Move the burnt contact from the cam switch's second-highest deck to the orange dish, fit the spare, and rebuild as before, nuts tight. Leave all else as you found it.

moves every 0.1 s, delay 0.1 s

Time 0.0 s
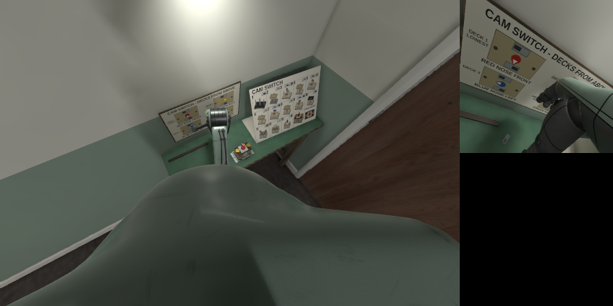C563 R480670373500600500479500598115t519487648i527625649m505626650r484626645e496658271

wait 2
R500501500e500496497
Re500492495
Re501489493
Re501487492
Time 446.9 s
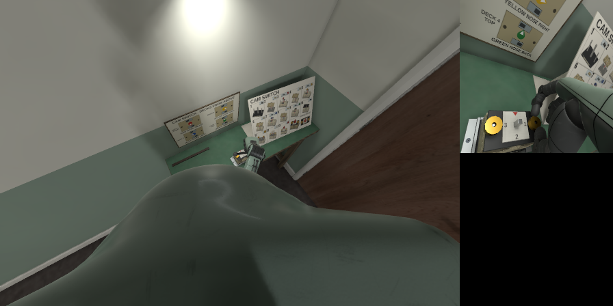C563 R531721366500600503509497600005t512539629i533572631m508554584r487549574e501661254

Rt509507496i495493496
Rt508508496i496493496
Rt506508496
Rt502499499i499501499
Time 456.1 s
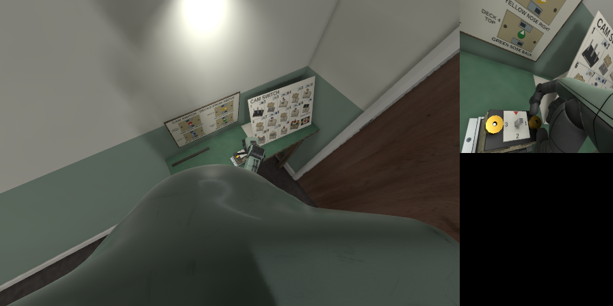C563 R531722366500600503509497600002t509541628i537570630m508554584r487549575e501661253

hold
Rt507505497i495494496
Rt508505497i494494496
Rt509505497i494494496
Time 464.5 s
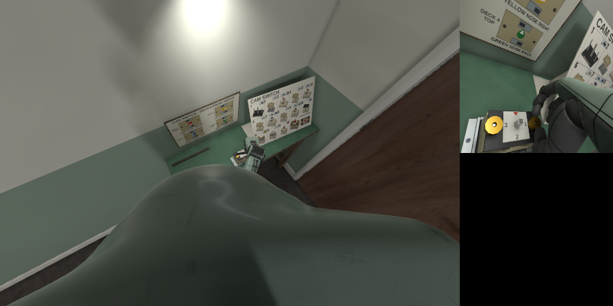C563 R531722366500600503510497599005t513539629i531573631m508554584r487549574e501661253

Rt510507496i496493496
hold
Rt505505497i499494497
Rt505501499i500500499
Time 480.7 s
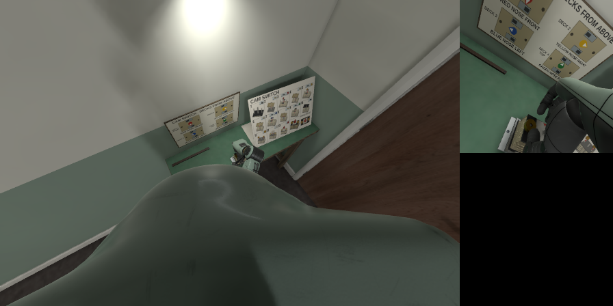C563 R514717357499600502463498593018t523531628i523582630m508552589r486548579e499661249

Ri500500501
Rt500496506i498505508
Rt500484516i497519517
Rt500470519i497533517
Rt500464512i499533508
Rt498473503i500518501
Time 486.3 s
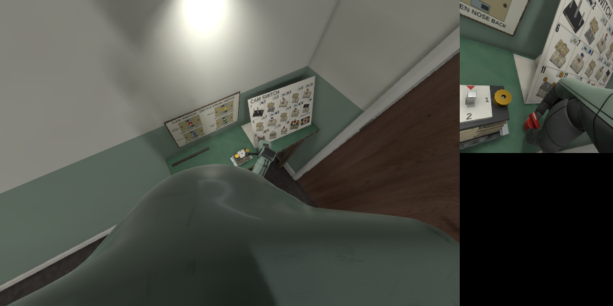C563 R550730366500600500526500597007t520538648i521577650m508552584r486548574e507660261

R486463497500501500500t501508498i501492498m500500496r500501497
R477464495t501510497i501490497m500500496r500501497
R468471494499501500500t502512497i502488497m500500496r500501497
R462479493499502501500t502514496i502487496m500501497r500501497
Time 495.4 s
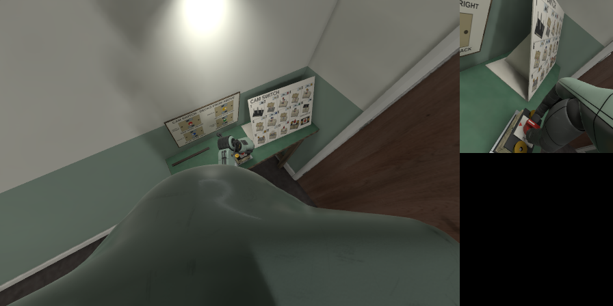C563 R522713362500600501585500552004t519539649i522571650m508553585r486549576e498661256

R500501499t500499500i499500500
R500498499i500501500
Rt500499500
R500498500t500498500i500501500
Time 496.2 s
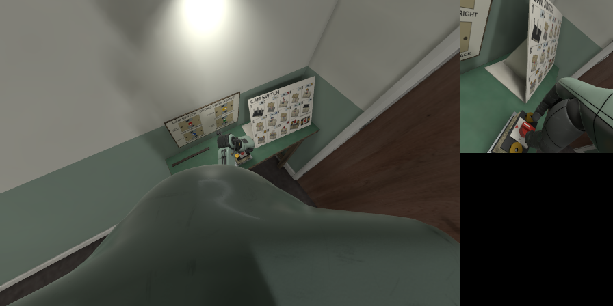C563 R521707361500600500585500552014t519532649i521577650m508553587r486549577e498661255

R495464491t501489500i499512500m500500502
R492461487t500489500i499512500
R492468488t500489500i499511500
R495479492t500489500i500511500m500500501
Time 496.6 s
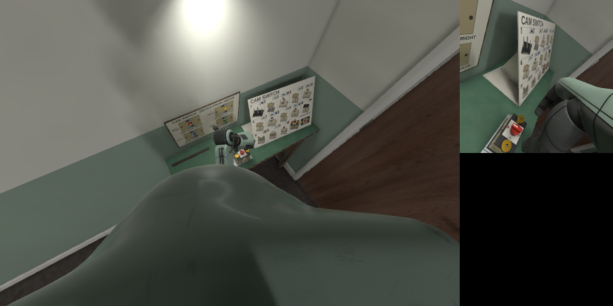C563 R519691357500600501585499552035t519519649i519593650m508553589r487548579e498661255

R498490497t500489500i500511500
R499497500
hold
hold
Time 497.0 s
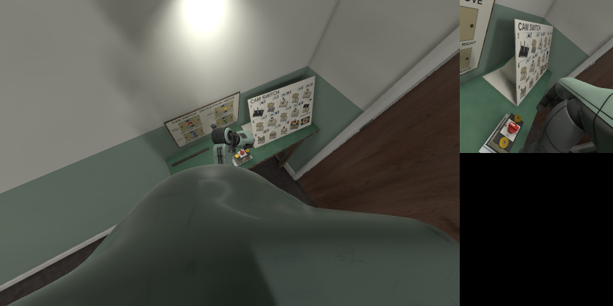C563 R518687355500600501585500552053t519507649i519605650m508553590r487548579e498661255

R500500499500484500500
R500500500500469500500
R501500499500466500500
R501500499501468500500
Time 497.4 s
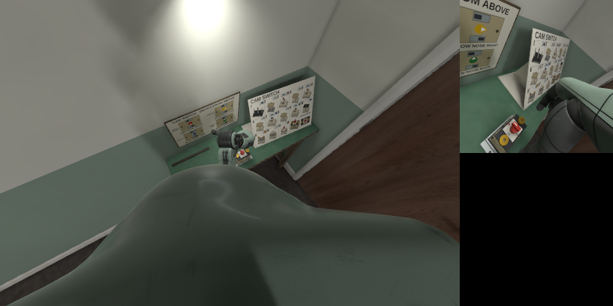C563 R518687355500600500566501575054t519506649i519605650m508553590r486548579e498661251

R500500500501469500500
R500500501501469500500
R500499501501469500500
R501499500501469500500
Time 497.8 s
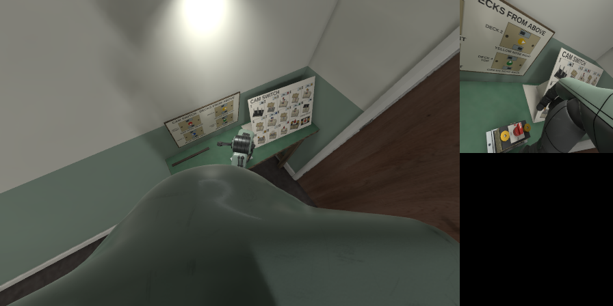C563 R518687355500600500523500597054t519506649i519605650m508553590r486548579e499661246

R501500500500468500500
R500500500500467501500
R500500500500466501500
R501500501500465500500
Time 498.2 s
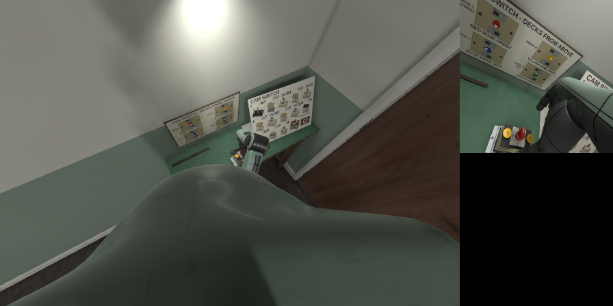C563 R518687355500600501473499596054t519506649i519605650m508553590r486548579e500661251

R501500500499463500500
R500500500499470501500
R500500500499485501500
hold
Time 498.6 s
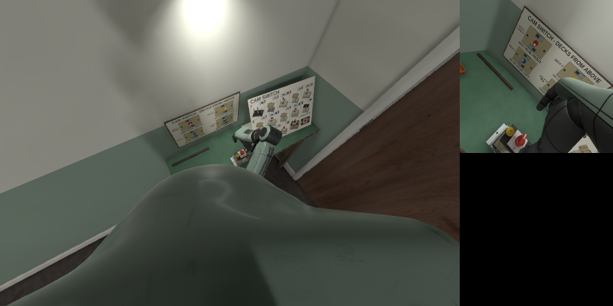C563 R518687355500600501432499573054t519506649i519605650m508553590r486548579e506659262

hold
hold
hold
hold
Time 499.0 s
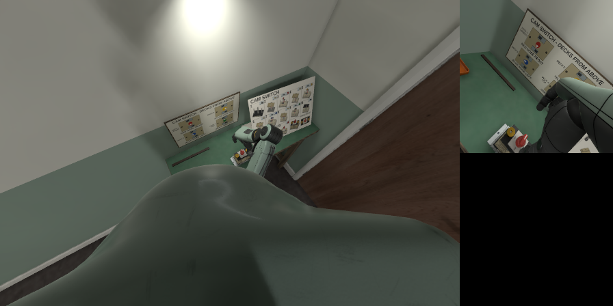C563 R518687355499600500431500573054t519506649i519605650m508553590r486548579e507659264

hold
hold
hold
hold
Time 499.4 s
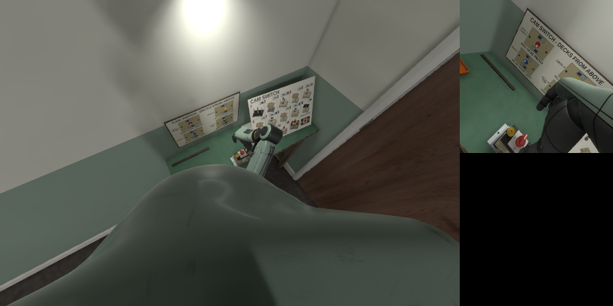C563 R518687355499600500431500573054t519506649i519605650m508553590r486548579e507659264

hold
hold
hold
hold
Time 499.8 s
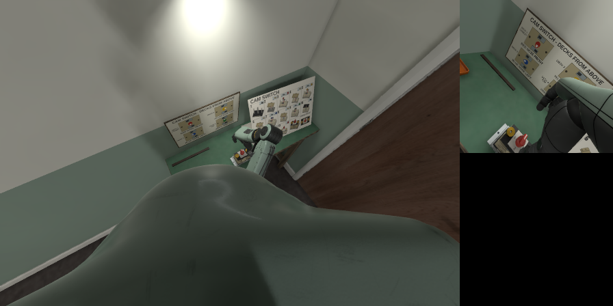C563 R518687355499600500431500573054t519506649i519605650m508553590r486548579e507659264

hold
hold
hold
hold
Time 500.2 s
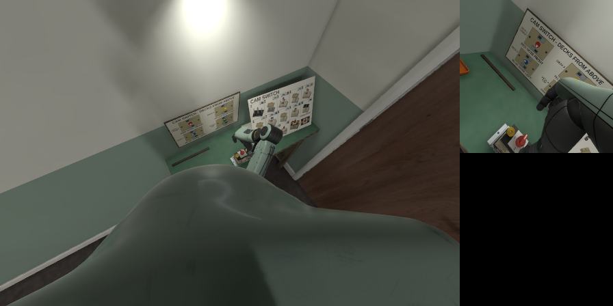C563 R518687355499600500431500573054t519506649i519605650m508553590r486548579e507659264

done
